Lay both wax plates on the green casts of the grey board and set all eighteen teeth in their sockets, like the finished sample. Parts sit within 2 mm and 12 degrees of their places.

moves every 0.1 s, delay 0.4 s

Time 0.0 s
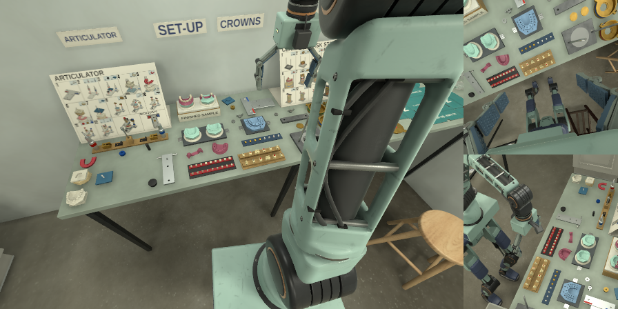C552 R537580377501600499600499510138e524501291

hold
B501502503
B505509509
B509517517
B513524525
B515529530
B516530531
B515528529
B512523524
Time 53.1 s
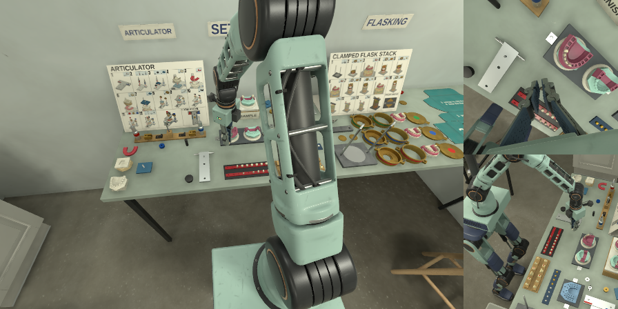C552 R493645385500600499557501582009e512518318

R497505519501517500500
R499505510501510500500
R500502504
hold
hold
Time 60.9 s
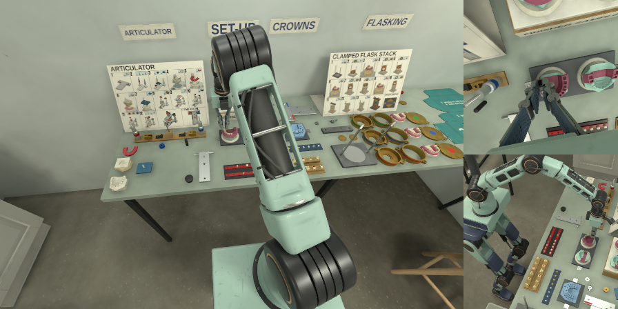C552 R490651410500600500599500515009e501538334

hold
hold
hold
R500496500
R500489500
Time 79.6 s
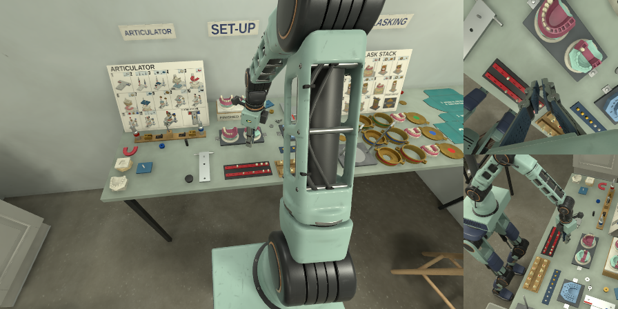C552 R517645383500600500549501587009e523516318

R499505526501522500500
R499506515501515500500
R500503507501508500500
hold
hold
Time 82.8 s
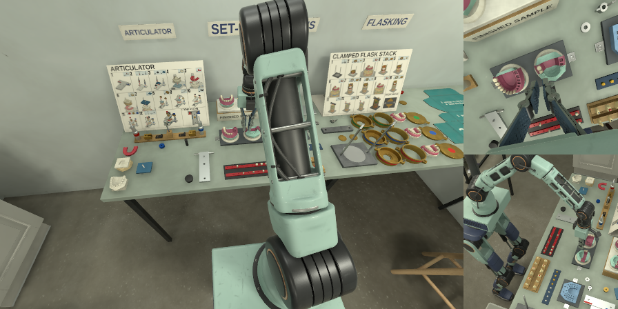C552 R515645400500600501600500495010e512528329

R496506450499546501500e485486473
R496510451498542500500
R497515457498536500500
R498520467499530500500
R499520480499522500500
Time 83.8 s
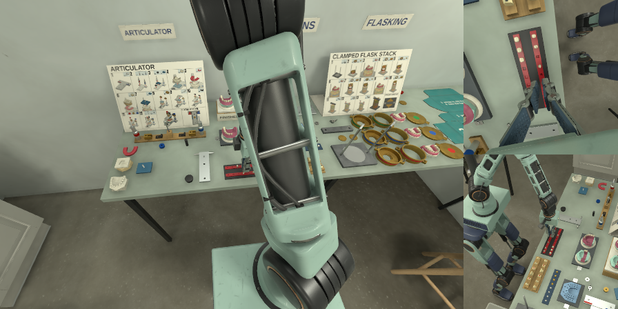C552 R512655354500600500515500401010e500512305

hold
R502501501
R503502500
R502505500
R501508500
R500507500
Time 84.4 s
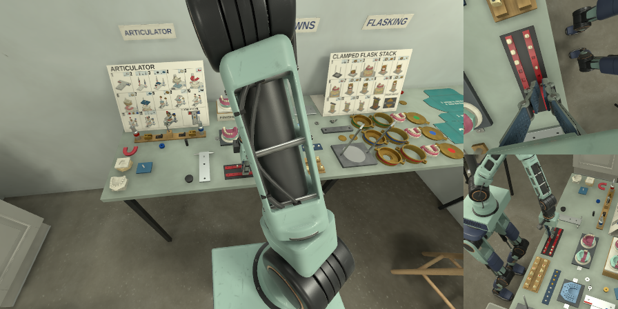C552 R512657353500600500510500400010e499514306

R500505500
hold
hold
hold
R500500500500500500497
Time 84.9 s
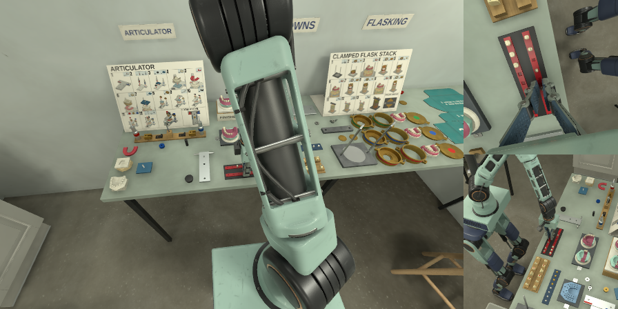C552 R513660353500600500510500400010e499515309

hold
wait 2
R500498500
R500491501500499500500
R499482503500498500500
R496473516500495500500
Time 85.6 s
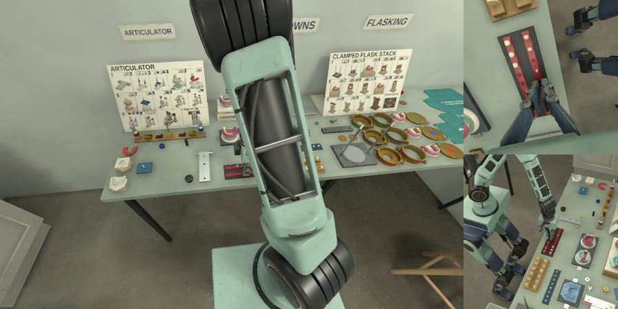C552 R513660353500600500510500400005e499515309

R493469531500490500500
R490475546500486500500
R487484556500483499500
R485493561500481499500
R485498561500480500500
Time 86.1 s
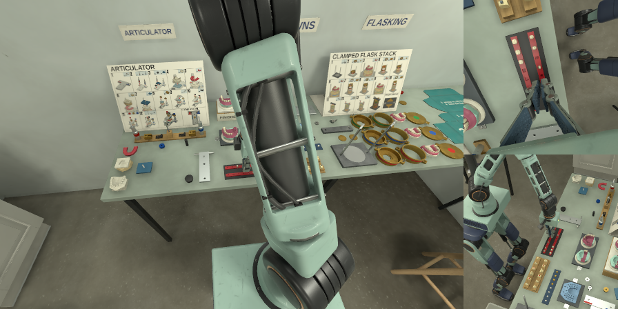C552 R512653357500600500514500401005e499513305

R487501556500482501500
R489503548501486501500
R492505535502489500500
R495506521501493500500
R497504510501497501500
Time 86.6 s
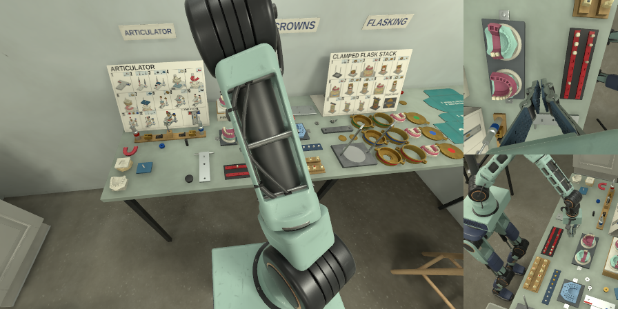C552 R505645386501600499545499411005e497522317

R499502503501499501500
hold
R500500500501500500500
R500500500
hold
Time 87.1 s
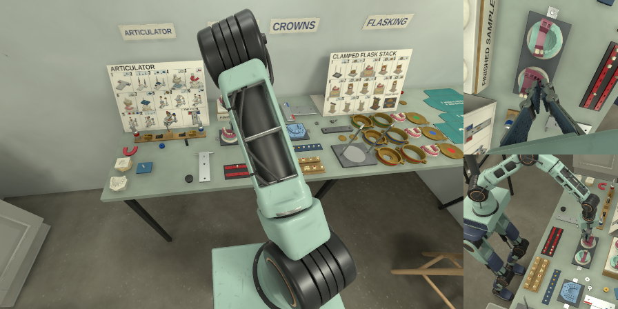C552 R502648403500600499560499420005e498533328

hold
hold
R501501500
R503502500
R502506500
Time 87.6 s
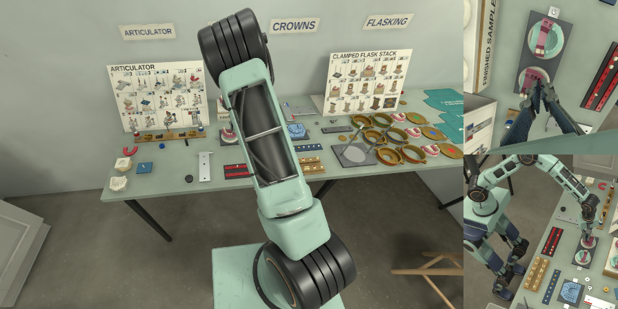C552 R502648403500600500560500420005e498532327

R501509500
R500508500
R500505500
hold
hold
hold
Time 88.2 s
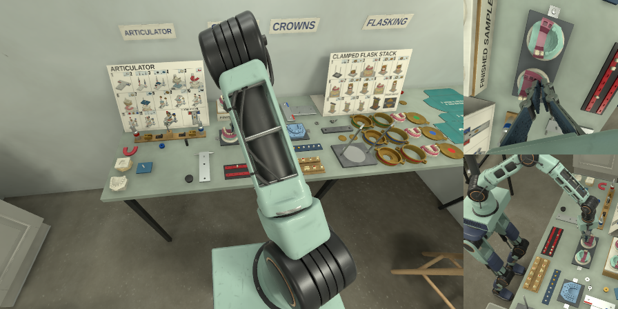C552 R502650403500600500560500420005e498533328

R500500500500500500504
hold
hold
hold
hold
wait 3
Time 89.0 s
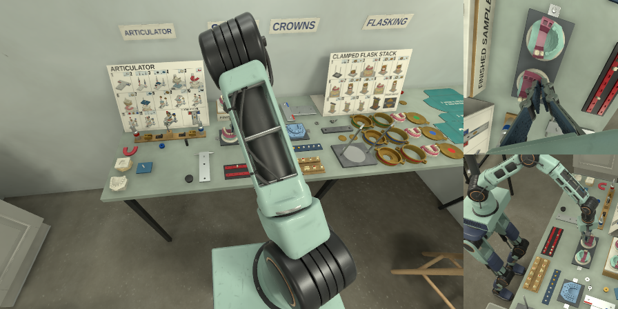C552 R502651403500600500560500420006e498534329

hold
hold
hold
hold
hold
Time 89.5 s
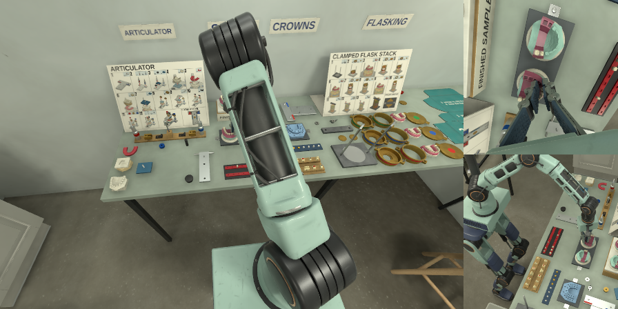C552 R502651403500600500560500420010e498534329

hold
hold
hold
R501491499
R503483494500501500504
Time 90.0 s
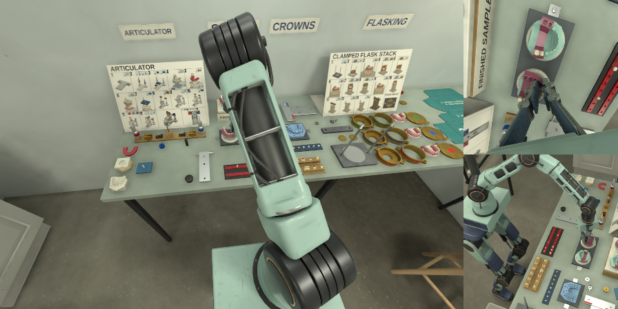C552 R502651403500600500560500420010e498534329

R510485476500505500500
R518492458500509500500e502472474
R523496447500513500500e503470469
R526500443499517500500
R527504441499520500497
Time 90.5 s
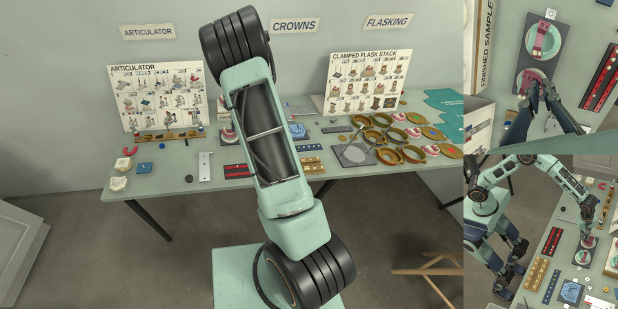C552 R503647401500600500559500419012e498531327

R526508442499521500500
R522516449499519500500
R519522458499515500500
R512523474498511499500
R505519489499507499500
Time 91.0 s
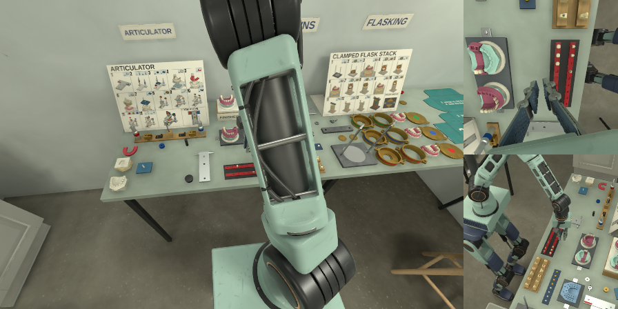C552 R516646370500600501532501405011e502515311

R501511498
hold
R500500500
hold
R500501500
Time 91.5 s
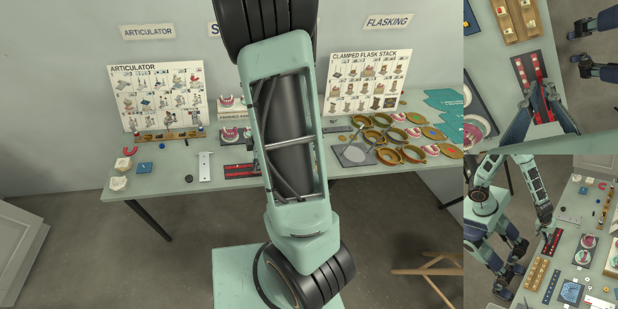C552 R523657354500600500510500401011e505513308

R499505500
R499509500
R500509500
R500505500
R499502500
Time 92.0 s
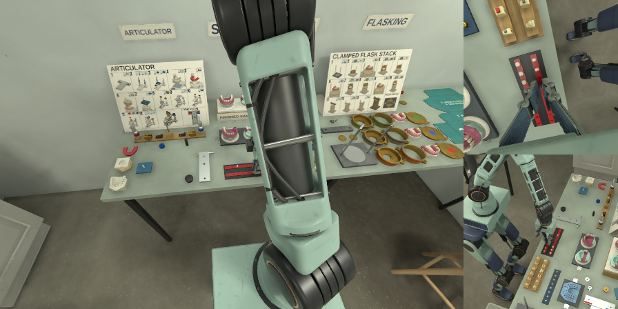C552 R523657354500600500510500401011e504513309

hold
hold
hold
R500500500500500500497
hold
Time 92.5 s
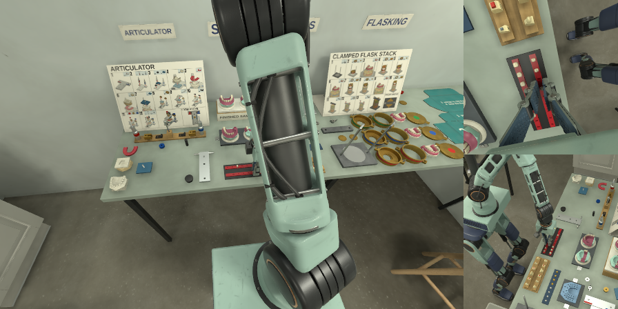C552 R523660354500600500510500401011e504515312

hold
hold
R500496500
R500489500500499500500
R498480505500496500500
R494472514500492500500
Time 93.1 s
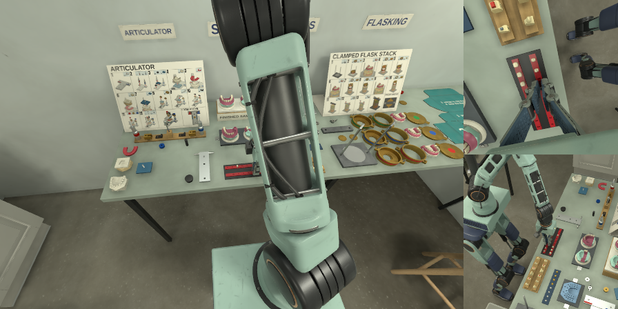C552 R523660354500600500510500401007e504515312

R489472528500487500500
R484478541499482500500
R480487548499478500500
R479493551500475500500
R479496551501473500500
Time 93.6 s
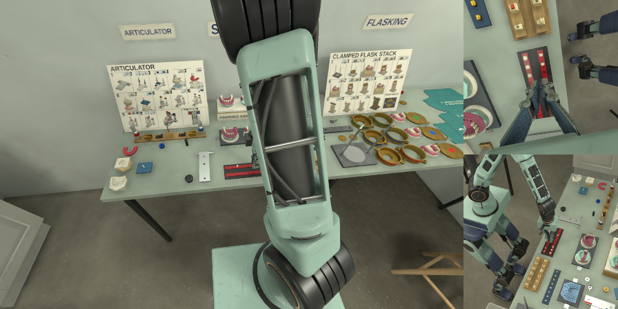C552 R521651359500600500519500402007e504512307

R479499551501474500500
R480501549501477500500
R483503543501480500500
R487504532501485501500
R491505521501490501500
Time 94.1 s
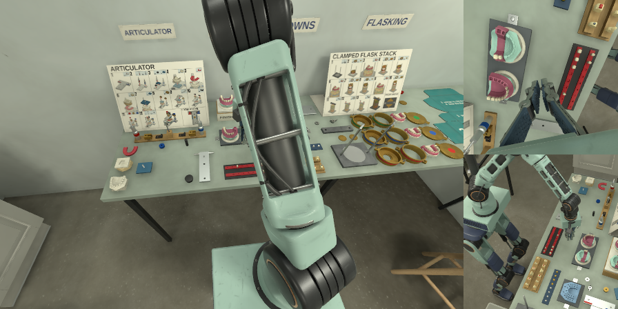C552 R510645386500600499560499420007e502519316

R495504511501494501500
R498502505
hold
R500500500501500500500
hold
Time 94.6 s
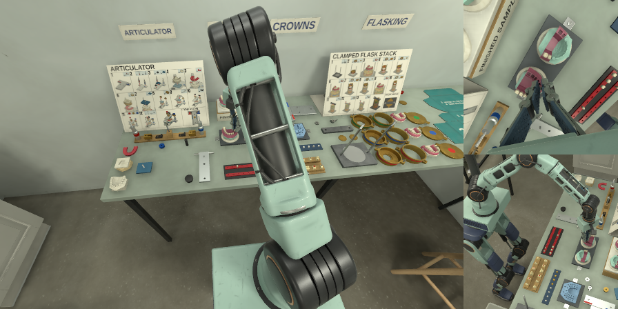C552 R503647404500600499581499441007e501532328

hold
R500504500
R500507500
R500508500
R500506500
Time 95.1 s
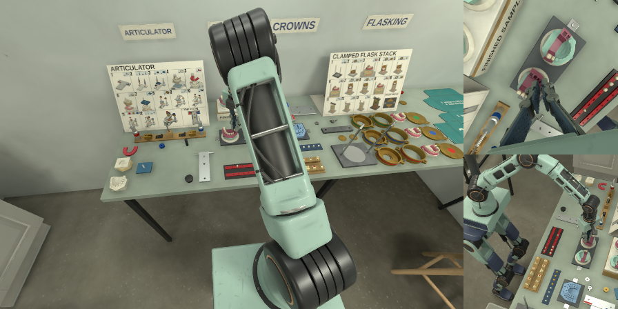C552 R503647405500600500582500443007e502532329

R500504500
R500503500
R500502500
hold
hold
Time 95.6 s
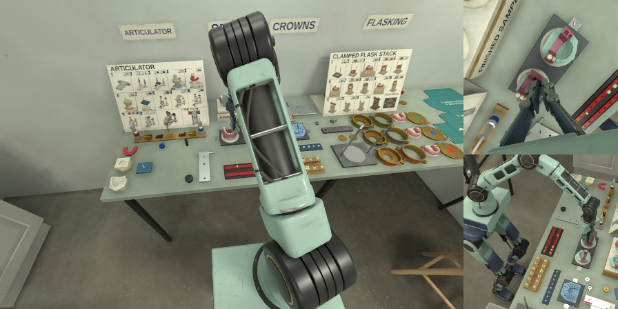C552 R503650405500600500582500442007e501533330

R500500500500500500504
hold
hold
hold
hold
hold
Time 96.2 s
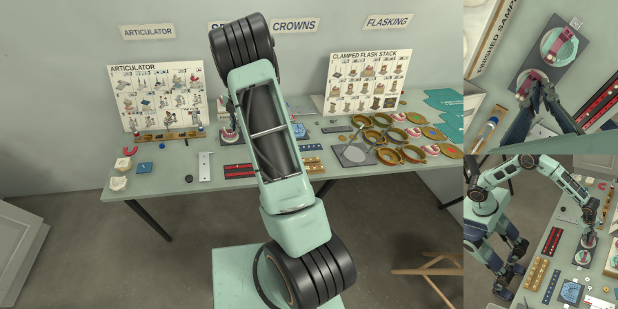C552 R503651405500600500582500442007e501534330

R500492500
R500485497500501500505e496492493
R501485481500507500500
R503490463500513500500
R505495451500521500500
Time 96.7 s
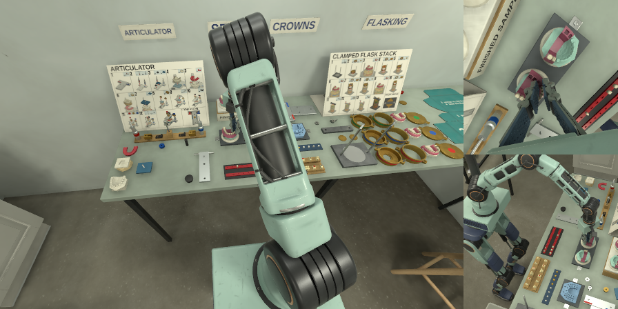C552 R503651405500600500582500442011e501534330

R505500445499527500500
R505505444499531500500
R505510445499533500500
R504517453499531500500
R503522464498525500500
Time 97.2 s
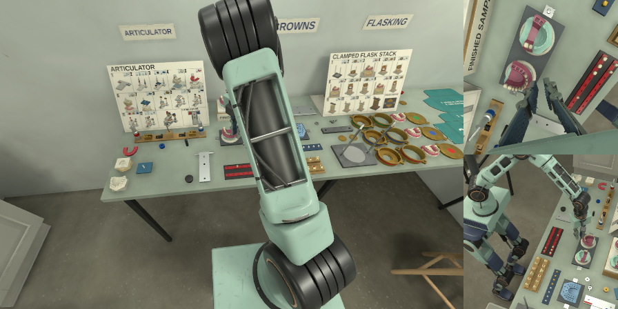C552 R504646391500600501569501428016e499523319

R502521480498517500500
R501517492499511500500
R500510498
R500503500
hold
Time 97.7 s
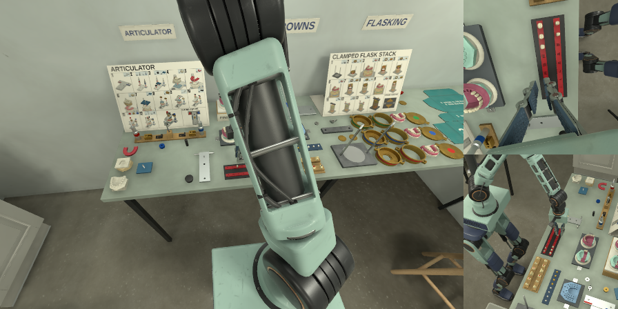C552 R506652364500600500520500402016e496515308

R500500500500500500500
R500501500
R500505500
R501508501
R501508501
R500505500
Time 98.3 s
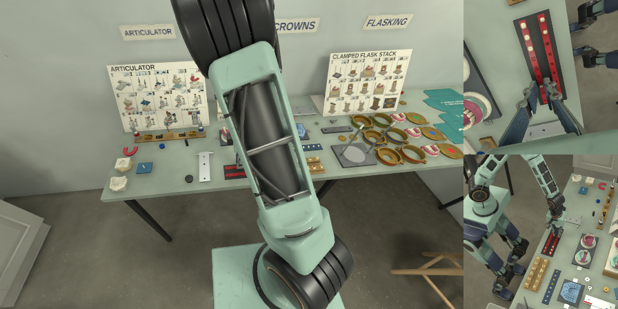C552 R506657362500600500510500400016e495517309

R500502500
hold
hold
hold
R499500500500500500493
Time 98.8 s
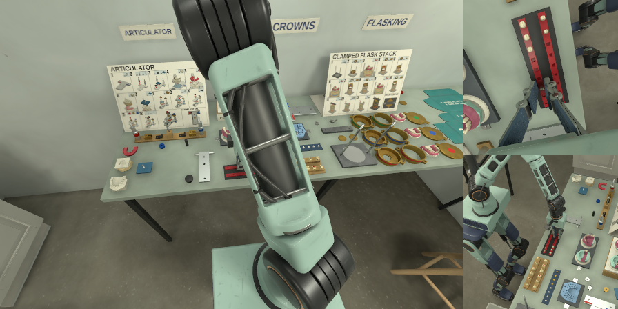C552 R506660362500600500510500400016e495519312

hold
R500500500
R501500500500500500497
hold
R500500500
R500496500500499500500
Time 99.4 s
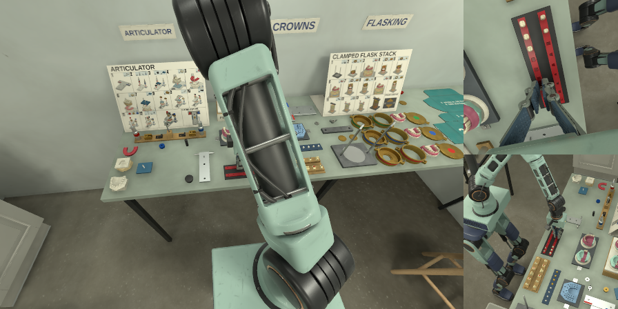C552 R506660362500600500510500400009e495519312

R500488500500497500500
R499478507500492500500
R498470518500485500500
R497471533500477500500
R497478547500468499500
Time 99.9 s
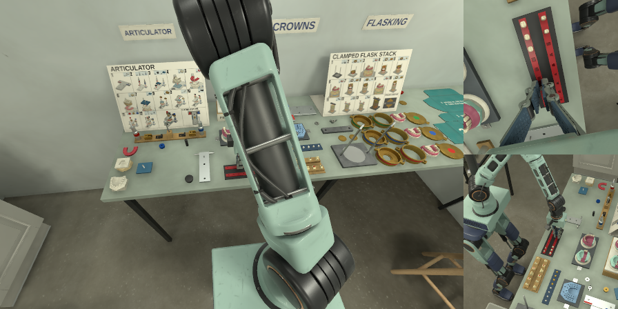C552 R507659362500600500511500401008e495518311

R496488555500462499500
R495495558500459500500
R496499556501461500500
R496502550501466500500
R496504539501473501500
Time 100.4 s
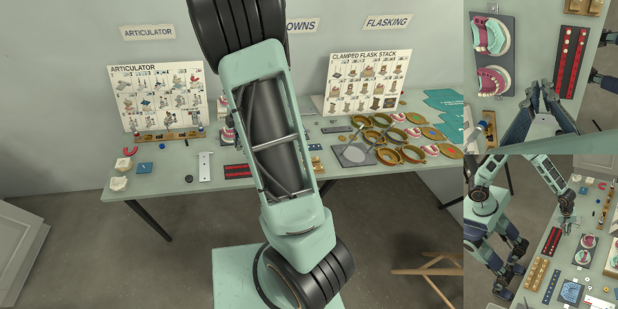C552 R505646379500600500551499414008e498517311

R498506525501481501500
R499505513502489500500
R499502504501496500500
hold
hold
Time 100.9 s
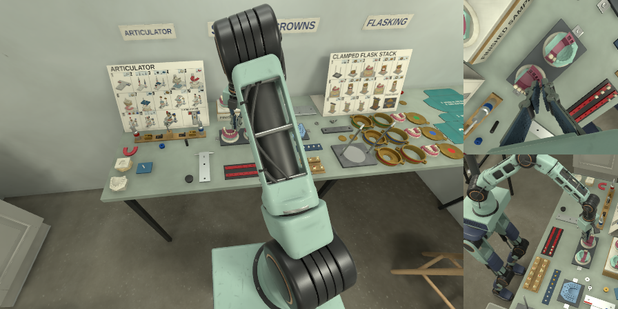C552 R503646405500600499592499461008e503531328

hold
R500504501501500500500e496503500
R500508501
R500509500
R499507500
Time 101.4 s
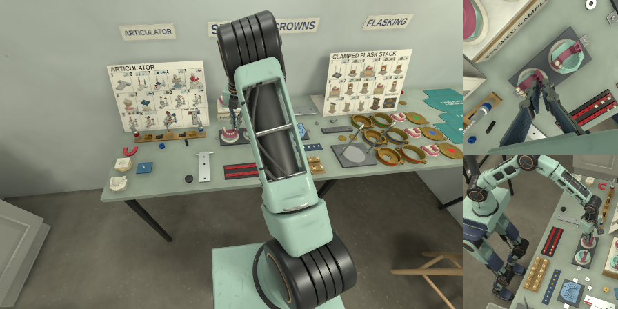C552 R503647407500600500594500467008e504533331

R500505500
R500504500
hold
hold
hold
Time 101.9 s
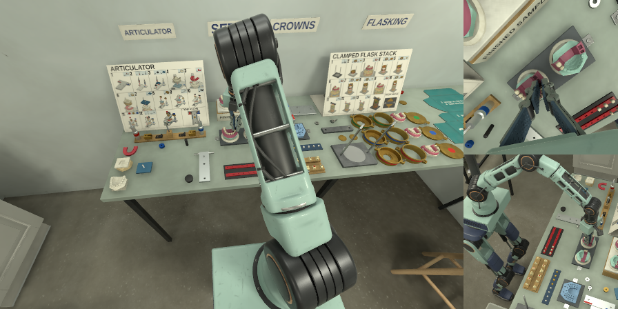C552 R503650407500600500594500467008e503534331

hold
hold
R500501500500500500506
hold
hold
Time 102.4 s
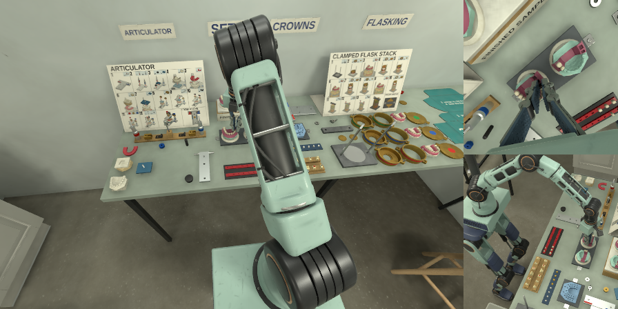C552 R503651407500600500594500467008e503535332

hold
hold
hold
hold
hold
